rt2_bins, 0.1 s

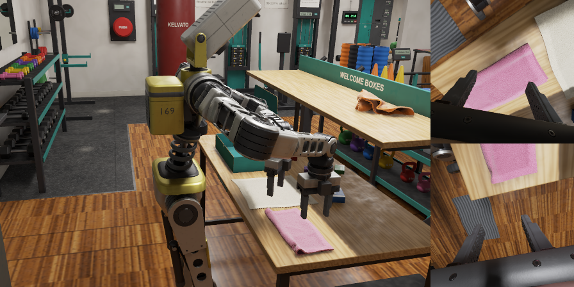R 317 -383 182, 0 0 -100, 100 0 0, 59. L 297 -133 147, 0 0 -100, 71 71 0, 79. Base. Camera -219 -1322 750, 23 92 -33, 97 -24 2

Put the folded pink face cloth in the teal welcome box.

0 128 128 125 128 128 128 117 128 128 125 128 128 128 73 128 128 128
